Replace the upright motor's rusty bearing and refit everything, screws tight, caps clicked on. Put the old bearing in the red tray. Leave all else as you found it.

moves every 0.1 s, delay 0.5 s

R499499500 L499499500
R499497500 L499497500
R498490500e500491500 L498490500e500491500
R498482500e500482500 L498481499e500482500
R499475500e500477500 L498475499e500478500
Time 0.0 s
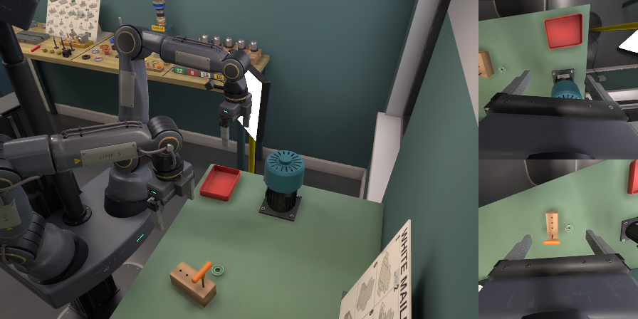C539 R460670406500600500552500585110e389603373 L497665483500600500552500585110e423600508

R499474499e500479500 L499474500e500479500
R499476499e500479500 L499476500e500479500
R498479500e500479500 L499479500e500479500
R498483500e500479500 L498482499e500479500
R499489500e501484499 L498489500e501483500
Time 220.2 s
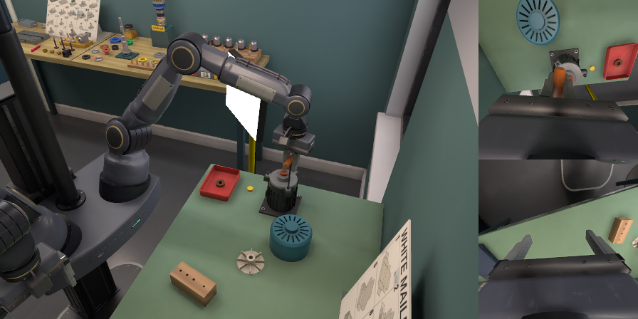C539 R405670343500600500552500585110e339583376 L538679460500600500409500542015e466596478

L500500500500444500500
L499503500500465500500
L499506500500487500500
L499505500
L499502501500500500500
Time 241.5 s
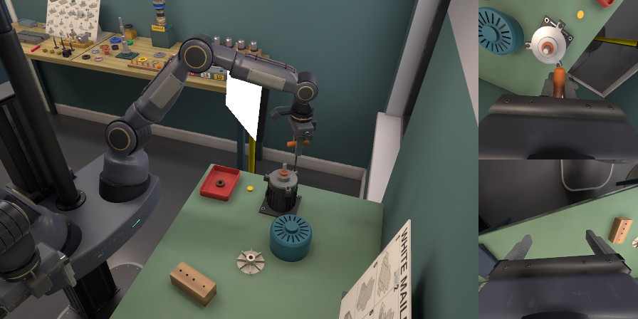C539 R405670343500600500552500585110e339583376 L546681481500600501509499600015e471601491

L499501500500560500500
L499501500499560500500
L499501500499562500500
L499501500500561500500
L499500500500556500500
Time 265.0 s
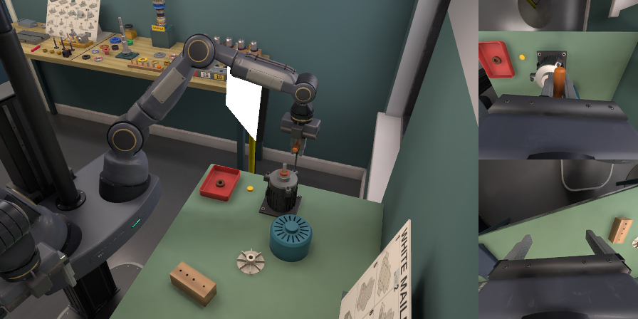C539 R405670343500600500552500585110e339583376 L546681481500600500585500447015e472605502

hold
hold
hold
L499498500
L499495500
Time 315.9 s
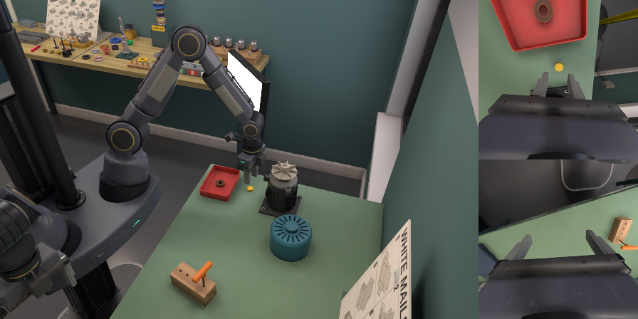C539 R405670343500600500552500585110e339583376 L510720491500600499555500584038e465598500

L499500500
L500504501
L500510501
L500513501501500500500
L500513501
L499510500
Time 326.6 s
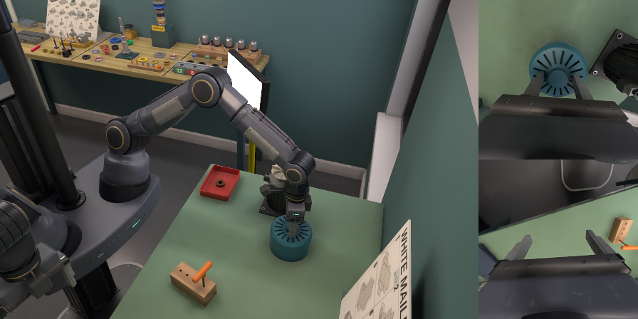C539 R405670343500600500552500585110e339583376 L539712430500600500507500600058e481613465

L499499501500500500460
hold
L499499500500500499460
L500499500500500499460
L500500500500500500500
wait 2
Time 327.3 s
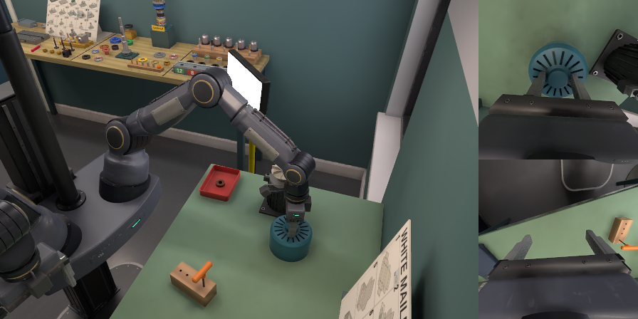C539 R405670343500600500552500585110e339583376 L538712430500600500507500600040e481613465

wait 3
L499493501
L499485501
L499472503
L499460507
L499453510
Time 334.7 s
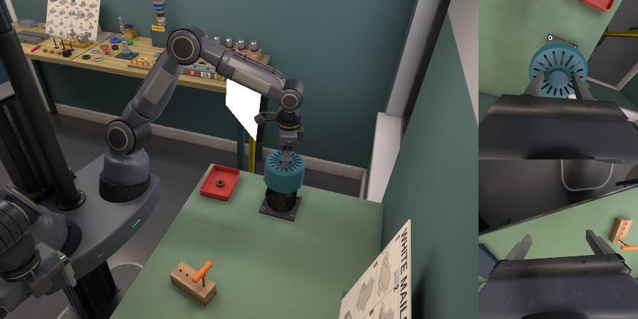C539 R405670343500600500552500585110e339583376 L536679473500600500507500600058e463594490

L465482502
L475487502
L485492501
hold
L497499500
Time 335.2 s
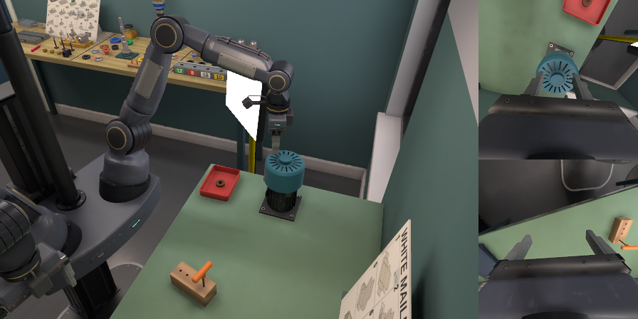C539 R405670343500600500552500585110e339583376 L522666474501600500507500600058e448586496

hold
hold
hold
hold
hold
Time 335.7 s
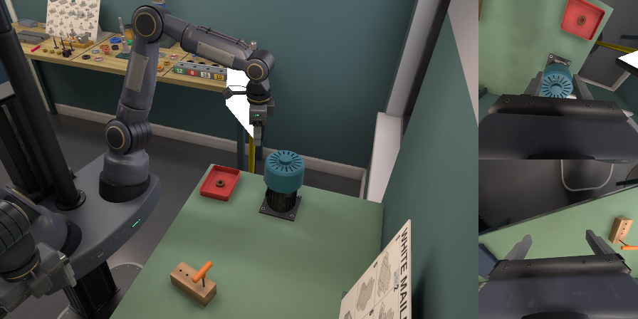C539 R405670343500600500552500585110e339583376 L513661474501600500507500600058e441584499

hold
hold
hold
hold
hold
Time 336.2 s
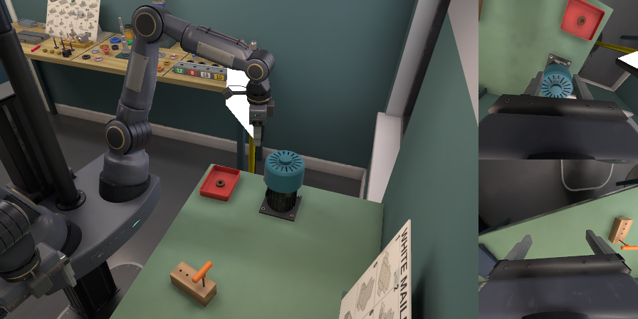C539 R405670343500600500552500585110e339583376 L513662474500600500507500600058e441584499

hold
hold
hold
hold
hold
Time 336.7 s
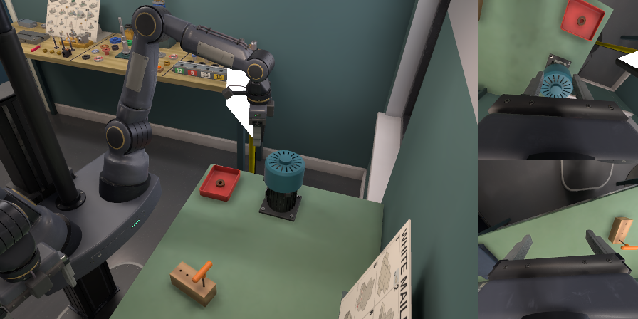C539 R405670343500600500552500585110e339583376 L513662474500600500507500600058e441584499

done
